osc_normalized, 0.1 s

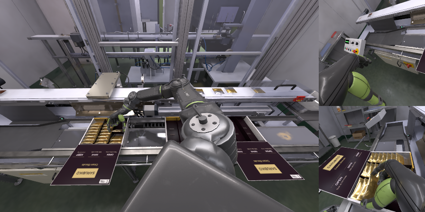R 471 -208 76, -41 61 -68, 83 56 -1, 46, tips 15 3 124, 15 85 125, 6 44 69, -10 41 61, -22 40 55. L 450 253 360, 0 0 -100, -100 0 0, 96, tips 15 12 123, 21 -106 124, 4 -106 125, -13 -107 122, -28 -104 102. Base. Head -56 45. Camera 68 -68 624, 39 -59 -71, -83 -56 0

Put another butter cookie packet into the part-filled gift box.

[0.000, 0.007, -0.034, 0.000, 0.000, 0.000, 0.35, 0.000, 0.000, 0.000, 0.000, 0.000, 0.000, 0.000, 0.000, 0.000, 0.000, 0.000, 0.000, 0.000, 0.000, 0.000, 0.000, 0.000, 0.000, 0.000, 0.000, 0.000, -1.00, 0.000, 0.000, 0.000, 0.000, 0.000, 0.000, 0.000, 0.000, 0.000, 0.000, 0.000, 0.000, 0.000, 0.000, 0.000, 0.000, 0.000, 0.000, 0.000, 0.000]
